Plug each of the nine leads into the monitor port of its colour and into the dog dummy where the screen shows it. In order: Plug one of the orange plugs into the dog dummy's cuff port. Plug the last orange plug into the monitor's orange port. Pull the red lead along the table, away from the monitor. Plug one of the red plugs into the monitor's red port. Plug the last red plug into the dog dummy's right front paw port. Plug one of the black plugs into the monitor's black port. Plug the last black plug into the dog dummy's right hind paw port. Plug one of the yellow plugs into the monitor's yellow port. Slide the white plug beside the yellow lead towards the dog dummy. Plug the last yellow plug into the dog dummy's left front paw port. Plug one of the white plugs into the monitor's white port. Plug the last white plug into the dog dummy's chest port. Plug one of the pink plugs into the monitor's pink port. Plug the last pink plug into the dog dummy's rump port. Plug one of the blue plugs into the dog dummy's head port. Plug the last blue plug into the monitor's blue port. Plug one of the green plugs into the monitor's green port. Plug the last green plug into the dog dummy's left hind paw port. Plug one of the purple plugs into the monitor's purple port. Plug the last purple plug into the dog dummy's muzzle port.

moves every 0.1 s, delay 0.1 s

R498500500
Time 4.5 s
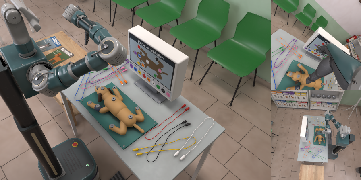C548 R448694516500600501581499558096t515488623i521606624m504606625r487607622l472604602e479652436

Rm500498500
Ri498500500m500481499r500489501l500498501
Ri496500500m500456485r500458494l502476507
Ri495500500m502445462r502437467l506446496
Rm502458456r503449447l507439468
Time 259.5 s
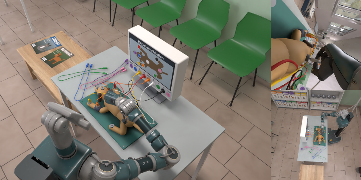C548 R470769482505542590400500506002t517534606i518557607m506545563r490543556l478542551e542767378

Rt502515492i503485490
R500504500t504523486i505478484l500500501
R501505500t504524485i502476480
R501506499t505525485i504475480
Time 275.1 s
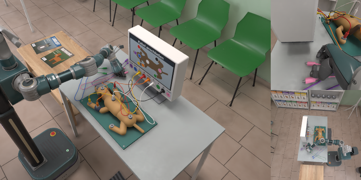C548 R484804563545589511523500403015t517526606i518568608m506543574r490540566l479540559e432738508

R498507501
Rt501500500
hold
hold
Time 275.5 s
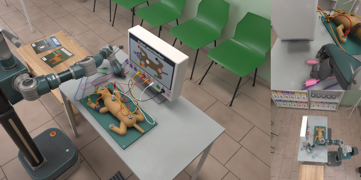C548 R483805563545588511523500403015t517526606i518568608m506543574r490540566l479540559e431739509

hold
R499500499
R500498500
R504498503
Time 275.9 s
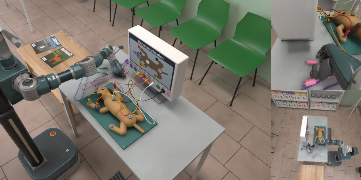C548 R483805563545589511523500403015t517526606i518568608m506543574r490540566l479540559e431739509

R507498505t499499500
R504500504
R501502501
Rt500501500
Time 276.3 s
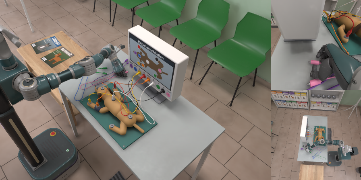C548 R486805565545589511523500403015t517525606i518568608m506543574r490540566l479540559e429740511

hold
Rt500500501
hold
hold
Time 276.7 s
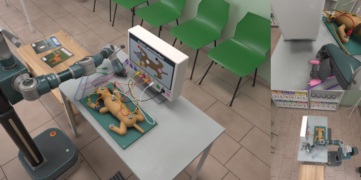C548 R486805565545589511523500403015t517526606i518568608m506543574r490540566l479540559e429740511

hold
hold
Rt500502501i500497500
Rt500505500i500495500
hold
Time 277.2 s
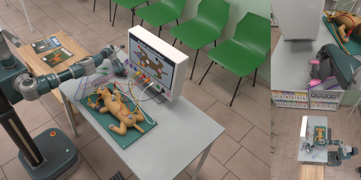C548 R486805565545589511523500403012t518527606i517565608m506543574r490540566l479540559e429740511

Ri501495500
Ri501495500
Rt500502500
Ri500495500
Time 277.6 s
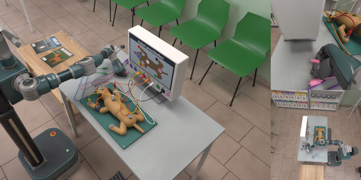C548 R486805565545589511523500403006t518531606i518560608m506543574r490540566l479540559e429740511

Rt499503500i500495500
Rt500499500i499500500
Rt500505498i501496497m500500499r500500499l500500499
Rt501511495i502491494m500500497r500500497l500500497
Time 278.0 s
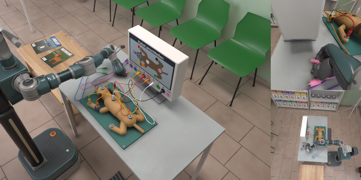C548 R486805565545589511523500403004t518532606i518558607m507543574r490540566l479540559e429740511

Rt501514494i503488493
Rm500500497r500500497
Rt501514493i501487493m500500497r500500497l501501498
Rm500500497l501501498
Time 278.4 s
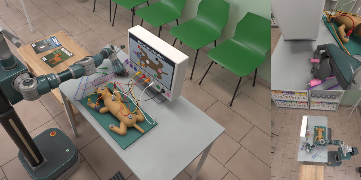C548 R486805565545589511523500403001t518534606i525556607m507544570r490540562l479540556e429740511

Rm500500497r500500497l501501498
Rm500500497r500500497l500500498
R498500499
R498496499m500500497r500501498l500500498
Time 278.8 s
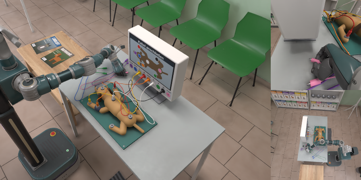C548 R486805565545589511523500403001t518534606i519557607m507544566r490540559l479541553e429740511

R498491500
R493485505t501512494i502489495m500501498l500501498
R486480509t501507496i501493497m500501498r499501499
R483467507501498499500t501506497i501495498
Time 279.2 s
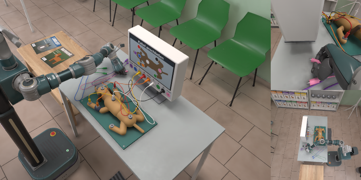C548 R483800567545589511523500403002t518534606i518557607m507544563r490541557l478541551e429737512

R484454499502496499500m500501499r499501499
R487446489502495499500i501493497r500501499
R490447483502495500500t500508496i501491496r500502499
R494449479502496500500t500509495i502490495
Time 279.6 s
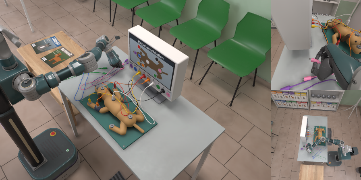C548 R478780564546588516529502404002t519534606i518557608m507545562r490542556l478541551e435723501

R497450474502496500500t500511494i502489494e509463465
R503455468502495499500t501512493i502488493e507462460
R509460462502495499500t502514492i503487492
R515468457502495500500
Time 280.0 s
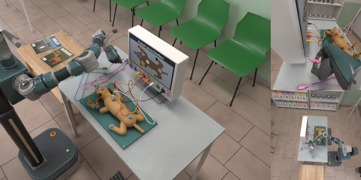C548 R479761551545586522536505407002t518534606i518557608m507545562r490543556l478541551e439708484

R520475454502495500500
R523481453502495500500t501510495i502491495
R524485452502496500500t500505497i501494497
R526489452502496500500
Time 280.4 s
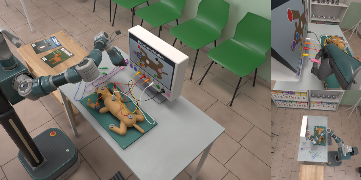C548 R488754534544586528542508410002t519534606i519557608m507545562r490543556l478541551e441706467

R528493452502495500500
R529496453502495500500
R529498453502495499500
R530499454502495499500
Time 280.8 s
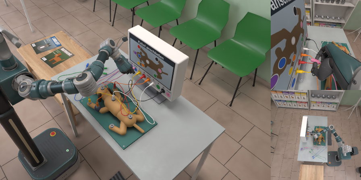C548 R502751512541584534549511414002t519534606i518557608m507545562r490543556l478541551e441711441

R531500453502495499500
R532501454502496500500
R532502455502496500500
R533504456502495500500
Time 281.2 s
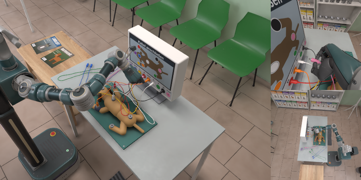C548 R516752493539583539555514417002t519534606i518557608m507545562r490543556l478541551e438718426

R534507457502495499500
R536512460502495499500t500506497
R537517466502495500500t500508496i502492496
R536527480503495500500t500509495i502490495e504503506
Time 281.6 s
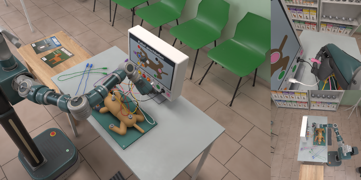C548 R531757477535582544561516422002t519534606i519557608m507545562r490543556l478541551e436723420

R533535495503496499500t500511494i502489494
R528537506502496499500t501512493i502488493
R522535510501496500500t501514492i503487492
R515528510501497500500
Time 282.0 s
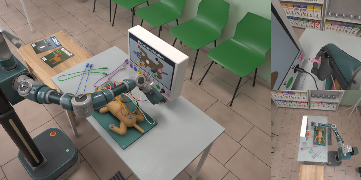C548 R543770477533581549565518426002t518534606i518557607m507545562r490543556l478541551e439724425

R509520509
R504510506i503487493
R500503503t501510495i502491496
Rt500505497i501494498
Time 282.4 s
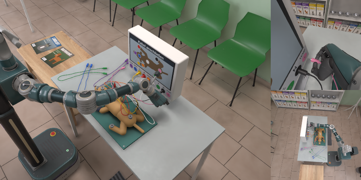C548 R547777479532581550567519428002t518534606i518557608m507545562r490543556l478541551e442726432

hold
R498499500501500500500i501494497
hold
R500498501499500501500
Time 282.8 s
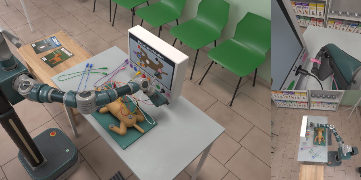C548 R547777479532580551566519428002t518534606i518558608m507545562r490543556l478541551e442726431

R502495504498499502500
R504494506497499502500
R503496505498499502500
R502497504
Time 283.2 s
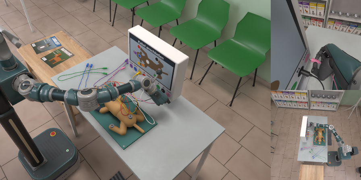C548 R549776481528583548567519428002t518534606i519558608m507545562r490543556l478541551e443726437

R502498503
R502498503
R501499502
R500498502
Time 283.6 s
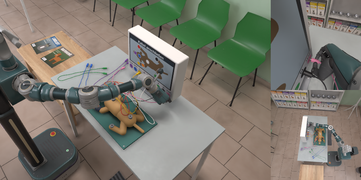C548 R550776482528583548567519428002t518534606i519558608m507545562r490543556l478541551e444726439

R498495504499500500500t501507496i502492495
R498495505t501508496i502490495
R499496505t502510495i502489494
Rt501511494i501488493
